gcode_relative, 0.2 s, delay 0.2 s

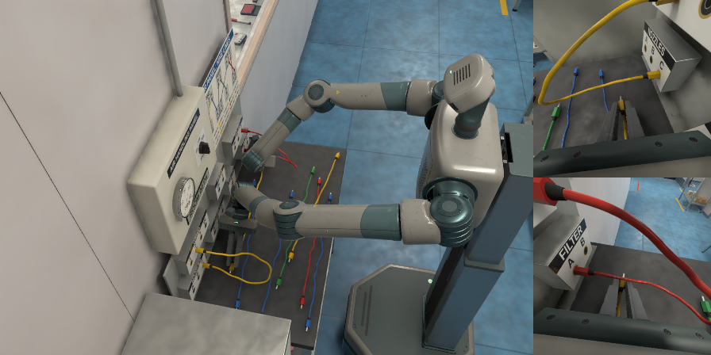R 714 -305 34, 2 -71 -71, -100 -3 0, 16. L 711 212 35, 2 71 -71, 100 -2 0, 16. Base. Camera 325 1038 1515, 18 -63 -75, -97 -23 -4

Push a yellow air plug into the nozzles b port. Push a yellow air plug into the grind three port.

T1 G91 G1 X-44.2 Y0.3 Z7.8 A0.0 B0.0 C0.0 S0.0
T2 G91 G1 X-44.6 Y-0.3 Z9.1 A-0.1 B0.2 C0.2 S0.0
